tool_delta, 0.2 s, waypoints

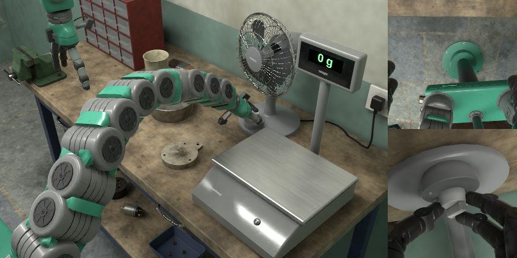R 178 848 1235, 56 66 49, -52 -18 84, 17, tips 0 -18 144, 12 22 147, -12 11 143. L -335 564 1034, 0 100 0, 62 0 -78, 126, tips 0 75 145, 12 -74 147, -12 -74 147. Camera 906, -2 59 81, 100 3 0

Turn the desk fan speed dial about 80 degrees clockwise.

R500501500514496513485t500514494i500483494m500497499 L500499500500500500500
